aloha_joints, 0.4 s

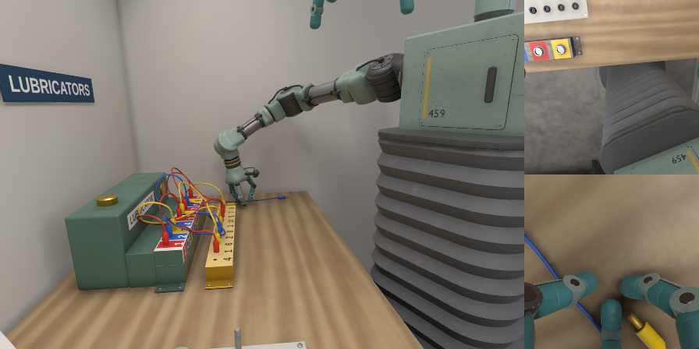R joints 50 82 -81 70 117 -88 14, 274 -664 17, -26 -1 -97, 97 -1 -26, 19, tips 0 -22 146, 13 9 146, -13 7 147. L joints 130 9 -85 84 -97 129 -54, 382 -22 519, 0 0 -100, 0 -100 0, 142, tips 0 82 147, 71 -41 147, -71 -41 147. Torso joints 472. Base. Camera 736 344 384, -46 -86 -23, -88 48 -3
[2.268, 0.152, -1.480, 1.472, -1.702, 2.260, -0.950, 1.00, 0.000, 0.082, 0.147, 0.071, -0.041, 0.147, -0.071, -0.041, 0.147, 0.868, 1.425, -1.411, 1.220, 2.048, -1.531, 0.241, 0.13, 0.000, -0.022, 0.146, 0.013, 0.009, 0.146, -0.013, 0.007, 0.147, 0.472, 0.000, 0.000, 0.000]

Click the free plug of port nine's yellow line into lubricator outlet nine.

[2.268, 0.151, -1.480, 1.471, -1.702, 2.260, -0.950, 1.00, 0.000, 0.082, 0.147, 0.071, -0.041, 0.147, -0.071, -0.041, 0.147, 0.817, 1.508, -1.430, 1.396, 1.973, -1.436, 0.188, 0.14, 0.000, -0.022, 0.146, 0.016, 0.004, 0.148, -0.013, 0.007, 0.147, 0.472, 0.000, 0.000, 0.000]
